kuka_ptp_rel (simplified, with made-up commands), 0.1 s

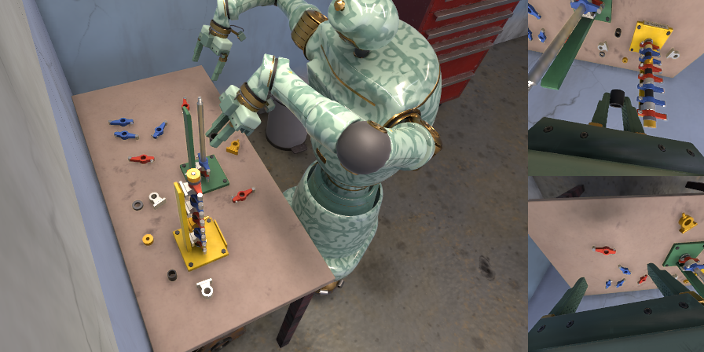R joints 134 108 -109 139 109 -93 48, 401 -402 178, 42 9 -90, -21 98 0, 106. L joints 140 18 -102 114 106 -94 124, 536 20 316, 67 -3 -75, 5 100 0, 22. Torso joints 193. Base. Camera 759 621 1018, -32 -51 -80, -90 44 8

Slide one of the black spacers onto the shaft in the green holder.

R: PTP_REL {A1 -0.01, A2 -0.08, A3 0.00, A4 0.02, A5 -0.01, A6 -0.01, A7 0.10}
L: PTP_REL {A1 1.38, A2 -2.96, A3 1.00, A4 -3.65, A5 2.55, A6 -0.68, A7 -0.10}
L: GRIP(0.0)
